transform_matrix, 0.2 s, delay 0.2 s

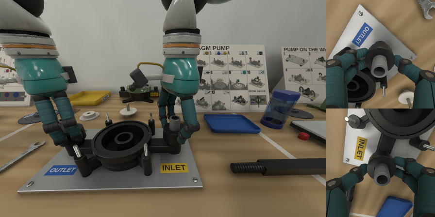R 402 -26 67, 1 1 -100, 93 37 2, 42, tips 0 -29 145, 12 30 146, -12 29 146. L 399 207 66, 0 -1 -100, 78 62 -1, 42, tips 0 30 145, 12 -29 146, -12 -29 146. Base. Head 0 25. Camera 200 0 213, 91 0 -42, 0 -100 0
right matrix: -0.369 0.929 0.012 0.402 0.929 0.369 0.014 -0.026 0.009 0.017 -1.000 0.067; gripper: 0.042; thumb: 0.000 -0.029 0.145; index: 0.012 0.030 0.146; middle: -0.012 0.029 0.146
left matrix: -0.622 0.783 -0.003 0.399 0.783 0.622 -0.014 0.207 -0.009 -0.011 -1.000 0.066; gripper: 0.042; thumb: 0.000 0.030 0.145; index: 0.012 -0.029 0.146; middle: -0.012 -0.029 0.146
base: 0.000 0.000 0.000
head: 0.000 0.438

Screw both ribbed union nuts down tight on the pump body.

right matrix: 0.509 0.861 0.016 0.402 0.861 -0.509 0.013 -0.026 0.019 0.007 -1.000 0.067; gripper: 0.027; thumb: 0.000 -0.018 0.142; index: 0.012 0.019 0.144; middle: -0.012 0.019 0.144
left matrix: 0.187 0.982 0.000 0.399 0.982 -0.187 -0.015 0.207 -0.015 0.003 -1.000 0.066; gripper: 0.027; thumb: 0.000 0.020 0.143; index: 0.012 -0.021 0.145; middle: -0.012 -0.021 0.145
head: 0.002 0.437
